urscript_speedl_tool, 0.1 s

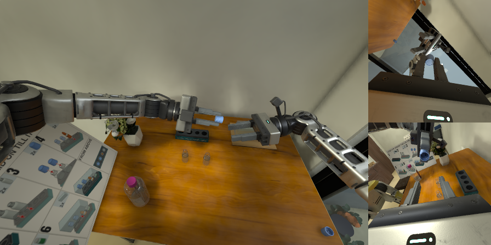R 166 374 330, -97 23 1, 5 16 99, 47. L 102 324 343, 98 15 -11, 18 -86 49, 22. Base. Camera 568, 0 70 71, 100 0 0

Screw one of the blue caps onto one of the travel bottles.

speedl(in_tool([-0.245, 0.026, 0.090, 0.11, -0.08, -0.34]), a=5) # right
rq_move(142) # right
speedl(in_tool([0.049, -0.043, 0.029, 1.12, 0.19, -0.41]), a=5) # left
rq_move(255) # left
set_base([0.000, 0.000, 0.00])
